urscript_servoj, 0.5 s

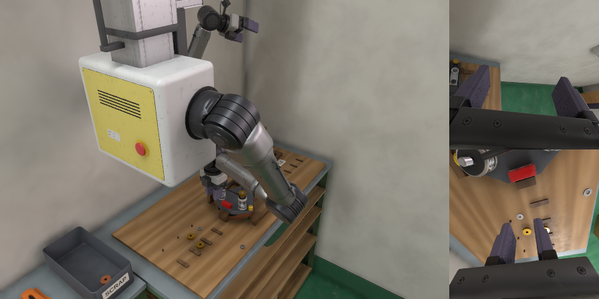R joints 29 15 -81 112 31 -101 91, 265 20 171, 0 0 -100, -9 -100 0, 30. L joints 59 13 -17 109 34 -90 43, 624 128 691, 82 -42 -39, -20 -85 49, 94. Torso joints 634. Base. Camera -518 -653 972, 68 53 -51, 61 -79 -1
servoj([0.5069, 0.2651, -1.4065, 1.9550, 0.5482, -1.7550, 1.5808]) # right
rq_move(174) # right
servoj([1.0317, 0.2210, -0.2945, 1.8971, 0.5897, -1.5751, 0.7517]) # left
rq_move(0) # left
set_torso([0.634])
set_base([0.000, 0.000, 0.0000])

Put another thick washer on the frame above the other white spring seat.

servoj([0.4979, 0.1933, -1.5998, 1.8030, 0.4905, -1.5927, 1.3111]) # right
servoj([1.0308, 0.2210, -0.2945, 1.8974, 0.5896, -1.5742, 0.7514]) # left
